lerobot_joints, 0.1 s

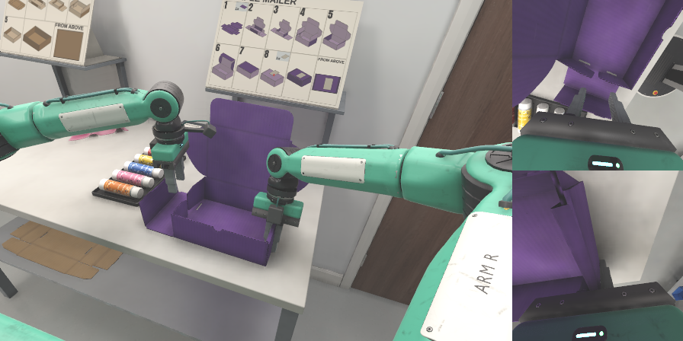R joints 108 29 -121 95 122 -78 55, 536 -140 23, -34 0 -94, -1 -100 0, 9. L joints 88 34 -77 102 91 -101 -11, 569 126 120, 0 -2 -100, -98 -19 0, 44. Torso joints 479. Base. Camera 108 -194 521, 81 20 -55, 28 -96 7
{"right_j1.pos": 107.6, "right_j2.pos": 28.6, "right_j3.pos": -120.8, "right_j4.pos": 95.2, "right_j5.pos": 122.2, "right_j6.pos": -78.2, "right_j7.pos": 54.6, "right_grip.pos": 9, "left_j1.pos": 88.1, "left_j2.pos": 34.0, "left_j3.pos": -77.1, "left_j4.pos": 102.0, "left_j5.pos": 91.1, "left_j6.pos": -100.8, "left_j7.pos": -11.1, "left_grip.pos": 40, "t1.pos": 478.9, "forward.pos": 0.0, "left.pos": 0.0, "turn_left.pos": 0.0}

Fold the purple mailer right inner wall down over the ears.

{"right_j1.pos": 105.6, "right_j2.pos": 27.6, "right_j3.pos": -121.1, "right_j4.pos": 93.1, "right_j5.pos": 124.1, "right_j6.pos": -80.0, "right_j7.pos": 53.2, "right_grip.pos": 7, "left_j1.pos": 88.3, "left_j2.pos": 36.6, "left_j3.pos": -76.5, "left_j4.pos": 102.9, "left_j5.pos": 92.8, "left_j6.pos": -101.0, "left_j7.pos": 5.1, "left_grip.pos": 40, "t1.pos": 477.4, "forward.pos": 0.1, "left.pos": 0.0, "turn_left.pos": 0.0}
